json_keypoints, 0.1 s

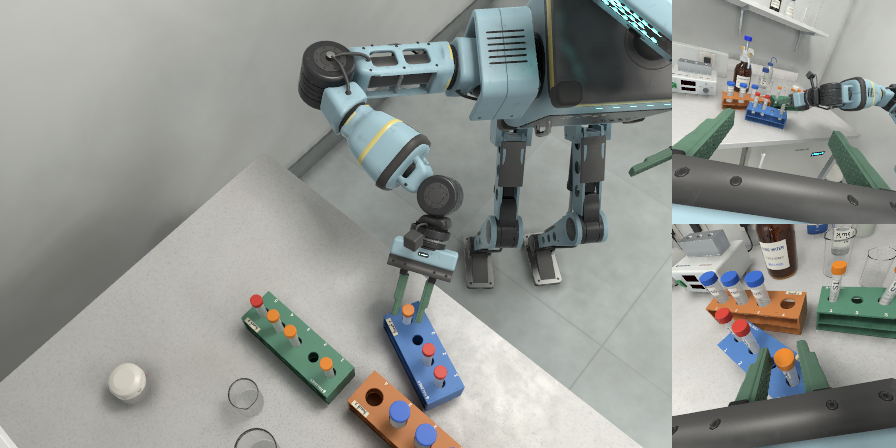R 531 -454 118, 78 -31 -55, -36 -93 0, 31. L 415 -46 259, 34 -93 -10, -93 -35 6, 110. Camera 919 -547 1175, -47 -2 -88, 4 100 -4
{"right": {"points": [438.2, -417.6, 184.5, 540.6, -430.7, 118.3, 522.1, -478.0, 118.5]}, "left": {"points": [373.6, 65.8, 270.7, 354.0, -69.1, 263.2, 475.5, -23.6, 255.3]}}

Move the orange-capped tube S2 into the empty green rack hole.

{"right": {"points": [437.8, -417.7, 185.0, 540.3, -430.7, 118.8, 521.8, -478.0, 119.0]}, "left": {"points": [373.3, 65.6, 270.8, 353.7, -69.2, 263.3, 475.3, -23.8, 255.5]}}
